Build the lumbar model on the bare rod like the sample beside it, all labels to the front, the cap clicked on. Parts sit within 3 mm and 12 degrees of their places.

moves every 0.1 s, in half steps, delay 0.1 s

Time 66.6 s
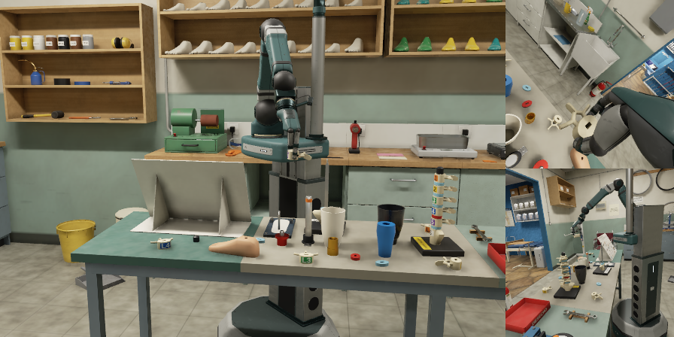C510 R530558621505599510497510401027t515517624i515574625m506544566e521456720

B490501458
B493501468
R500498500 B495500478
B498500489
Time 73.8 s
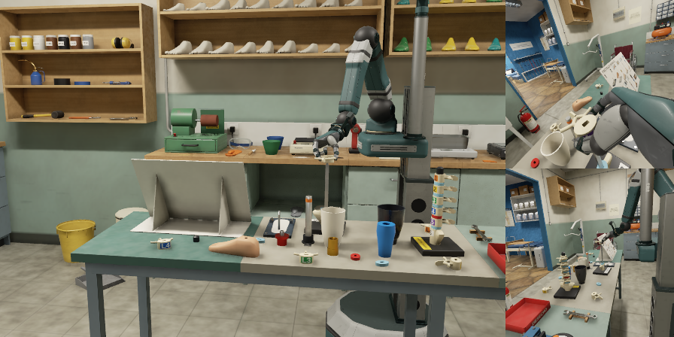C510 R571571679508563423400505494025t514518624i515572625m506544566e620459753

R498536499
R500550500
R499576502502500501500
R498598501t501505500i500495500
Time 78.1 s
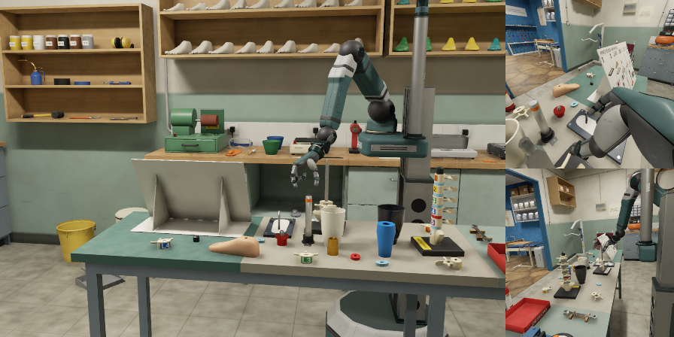C510 R551594677509581442401505491040t515509625i515585625m507544574e603474742

R503462388516472502500
R515472388512474503500
R524482386509472505500
R534496387510470507500
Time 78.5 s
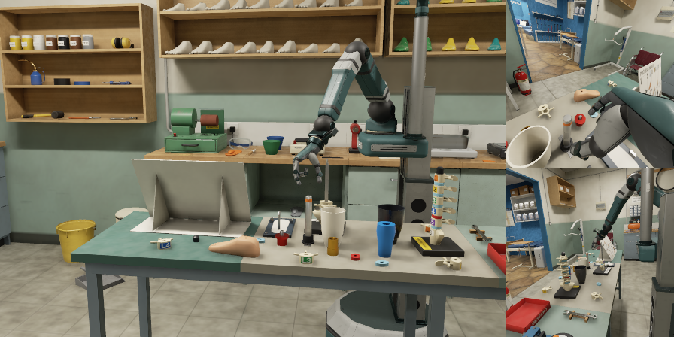C510 R553587654518588455405505470040t515509625i515585625m507544574e607476737

R542506389512468508500
R550520391514464510500
R554534397515460513500
R557546402518456516500
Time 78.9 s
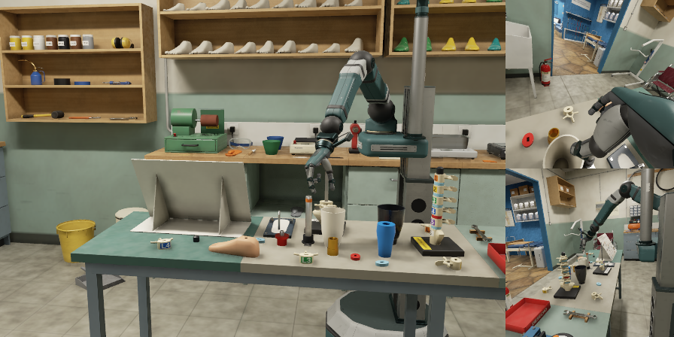C510 R562590630522593470415503447040t515509625i515585625m507544574e609486725

R557554408520452518500
R551564423519450522500
R545572438516450525500
R537580457513448527500
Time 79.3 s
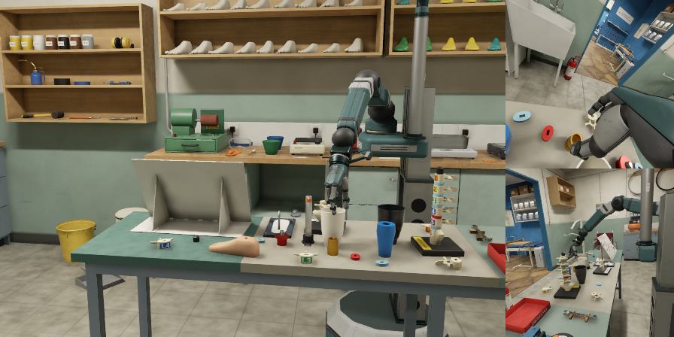C510 R573602613514599492439503421040t515509625i515585625m507544574e612504713

R533584472512448530500
R535586481510450532500
R535584487506452531500
R533572493503460526500
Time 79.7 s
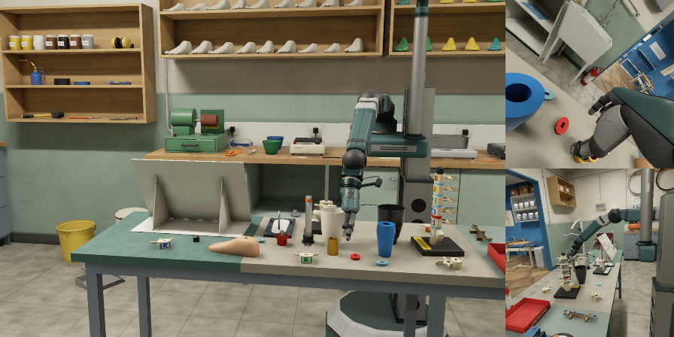C510 R580623607489599503478501402040t515509625i515585625m507544574e616526706

R526556497502470521500
R517530499501482513500
R506510500
hold
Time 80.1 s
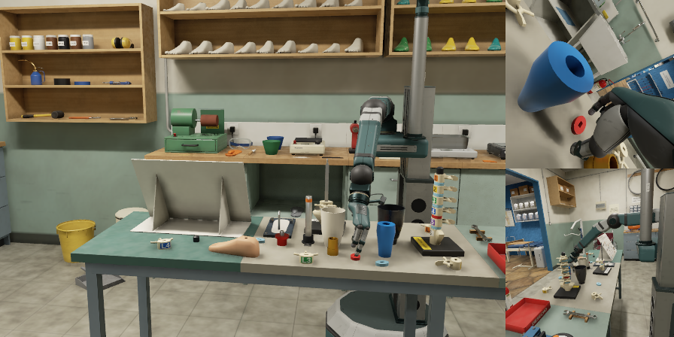C510 R584630606479598501493500400040t515509625i515585625m507544574e618531705

hold
hold
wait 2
R500510492t500503500i500497500
R498522485t500509499i500492500m500500499
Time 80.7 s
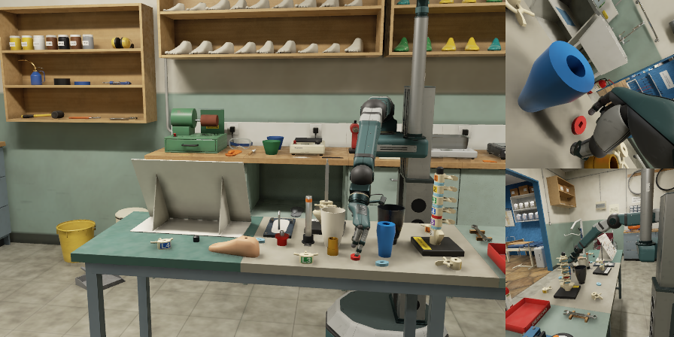C510 R584631605479598502493500400040t515509625i515584625m507544574e618533705

R498522487t500504500i500497500m500500501
R499516496t500510499i500491499m500500499
R500508500t500499500i500501500m500500501
hold
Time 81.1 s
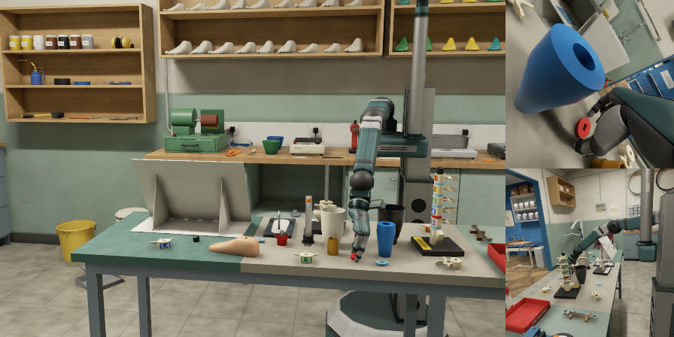C510 R583635604479598501493500400029t515516624i515577625m507544574e618539705

hold
Rt501496500
Rt500504500i500496500
hold
hold
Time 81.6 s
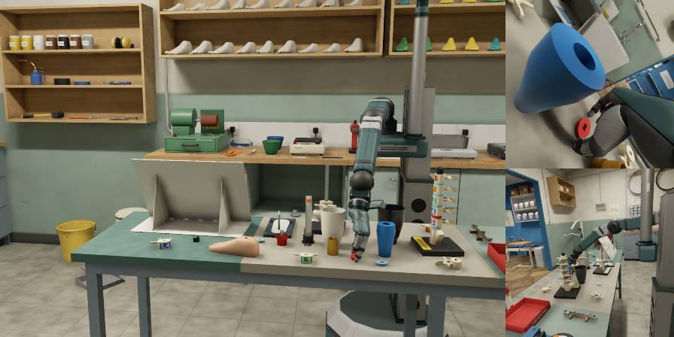C510 R583635604479598501493500400029t515516624i515577625m507544574e618540705

Rt500504500i500495500
Rt500504500
Ri500496500
Rt500504500i500495500
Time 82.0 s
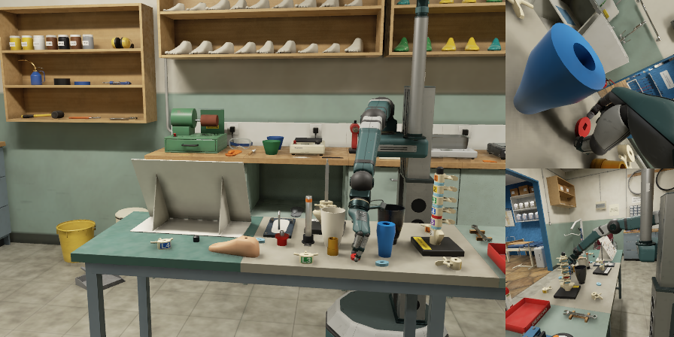C510 R583635604479598501493500400024t514519624i515573625m507544574e618540705

Rt501504500
Rt501503500i501497500
Rt501506499i501494499m500500497
Rt501509498i501492498
Rm500500497
Rt501509498i501490498m500500497
Rt501509499m500500497
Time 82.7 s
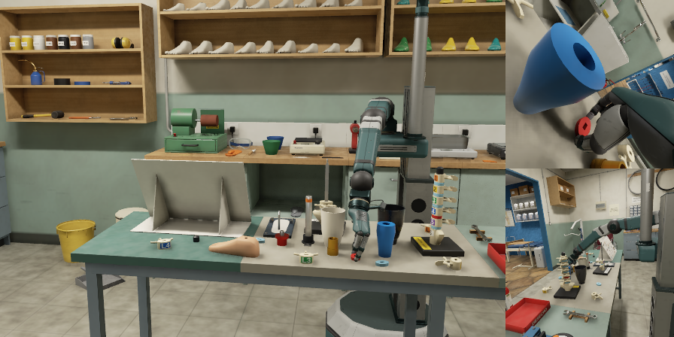C510 R583635604479598501493500400021t515521624i515572625m507544571e618540705

Rm500500497
R502502501501502498500t501508499i501491499m500500497
R499502502500510494500t501506499i501493499m500500497
R498502501498518487500t501505499i501494499m500500497
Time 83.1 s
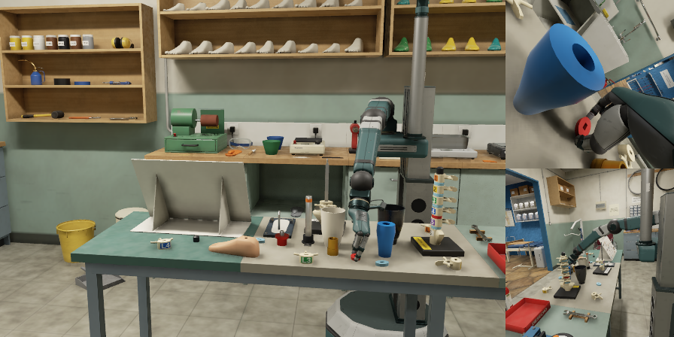C510 R583635604480598502491500400021t515521624i515572625m507544567e618540705

R496502501497526480500t501504499i501495499
R496502501496532478500m499500500
R496502501495530480500t500504500i500497500m500500502
R496502501494524484500
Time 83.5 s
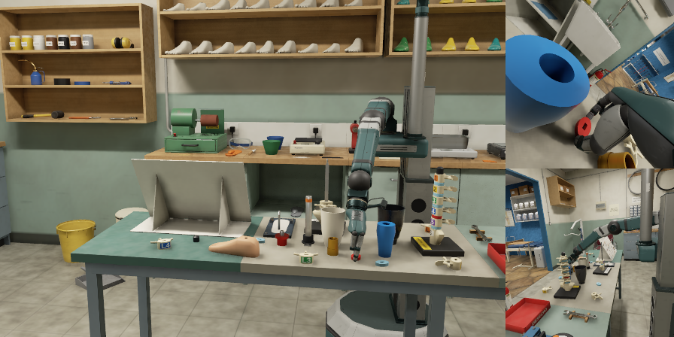C510 R583635604495600501472500404022t515520624i515572625m506544565e617541705

R498502501496514491500t500504500m500500502
Rm500500502
hold
hold
Rt500502500i500499500
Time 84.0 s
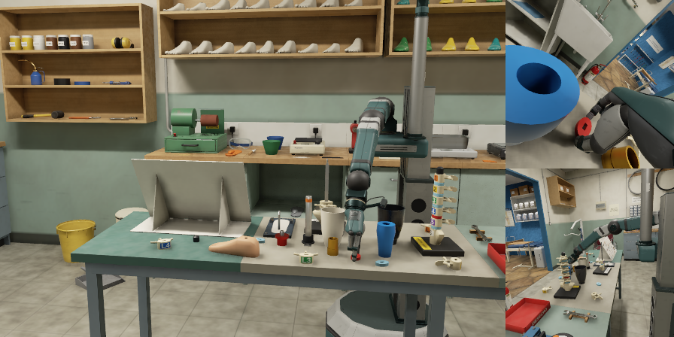C510 R583635604501600499464500407023t514520624i515572626m506544569e617541705

Rt499500500i500499500m500500499
Rt500498500i500502500
Rt500496500i500505500
Rt500493500i500509500m500500501
Rt501492500i500509500m500500504
Rt501493500i500508500m500500505
Rt501495500m500500504
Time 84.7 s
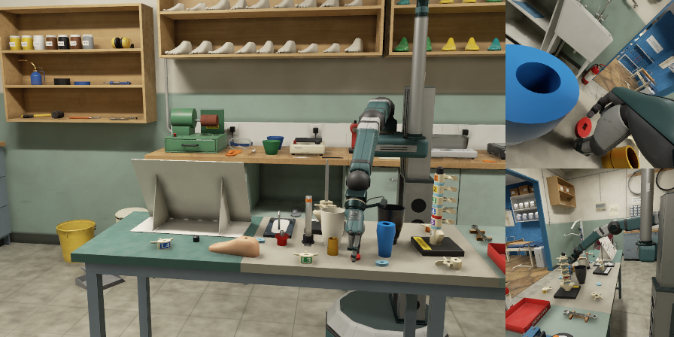C510 R583635604501600499464500407031t514515624i515579625m506544569e617541705

Rt501497500m500500503
hold
R500496500t500503500i500499500
R500490500t500505500i500497500m500500499
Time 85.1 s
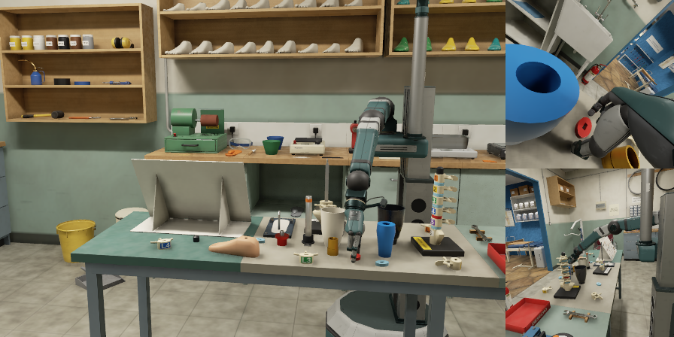C510 R583635604501600499464500407038t515510624i515583625m506544574e617541705

R500482500501494504500m500500498
R502478501505482512500m500500497
R504482499507472519500t500499500m500500501
R506490500504470522500t500499500
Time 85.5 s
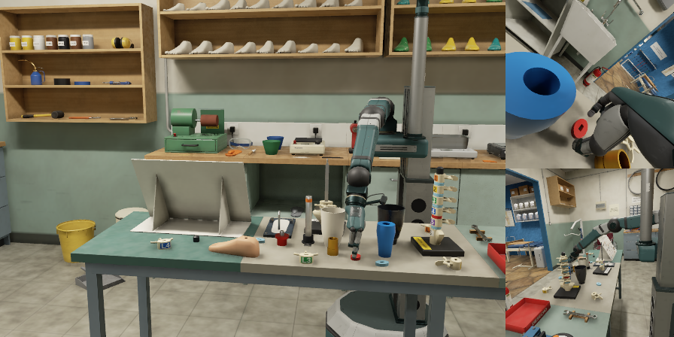C510 R583631604495600502473500404032t515515624i515580625m506544572e617538705

R504496499503476518500
R502498501
hold
hold
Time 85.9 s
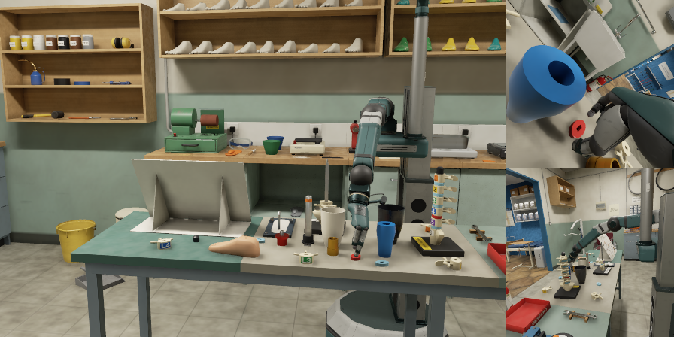C510 R583631604484599502486500401033t515514624i515580625m506544574e618536705

hold
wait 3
R502510501501492504500
R502522499502488509500
R502524499500490506500
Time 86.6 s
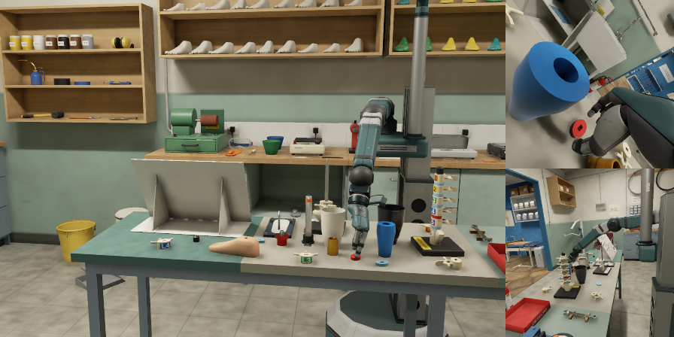C510 R583632604482598502490500401033t515514624i515580625m506544574e618536705

R500518500
hold
R499502502500500500500
hold
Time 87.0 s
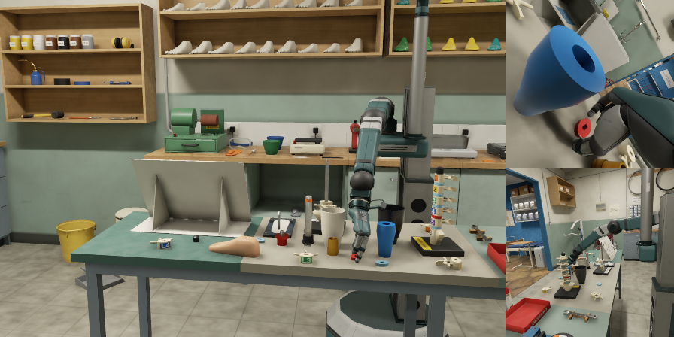C510 R583635603480598502492500400033t515514624i515580625m506544574e618540705

hold
Rt500505500i500495500
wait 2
Rt500504500i500495500
Rt500504500i500495500
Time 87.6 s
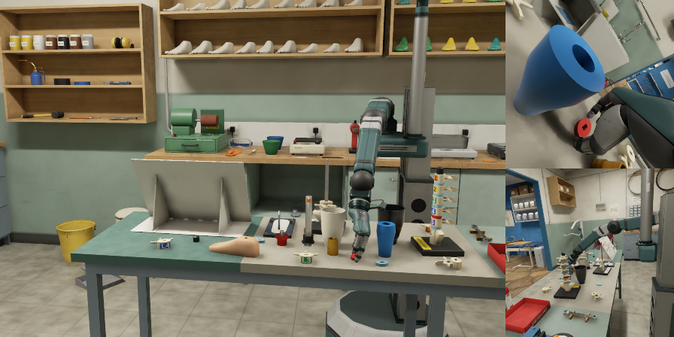C510 R583635603480598502492500400027t515517624i515576625m506544574e618540705

Rt500504500i500495500
Rt500504500i500494500
Rt500505500i500494500
Rt500501500i500497500
